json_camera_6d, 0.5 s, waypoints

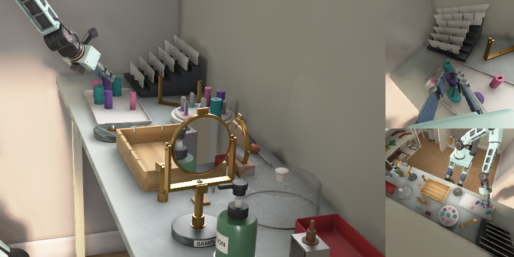R -290 -174 2131, 37 33 87, 87 19 -45, 26. Base. Camera 678, 3 -94 -35
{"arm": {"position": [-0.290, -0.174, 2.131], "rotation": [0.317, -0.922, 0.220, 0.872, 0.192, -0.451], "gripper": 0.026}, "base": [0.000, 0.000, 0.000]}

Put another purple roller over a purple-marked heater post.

{"arm": {"position": [-0.210, -0.209, 2.053], "rotation": [0.416, -0.895, 0.159, 0.760, 0.246, -0.601], "gripper": 0.016}, "base": [0.000, 0.000, 0.000]}
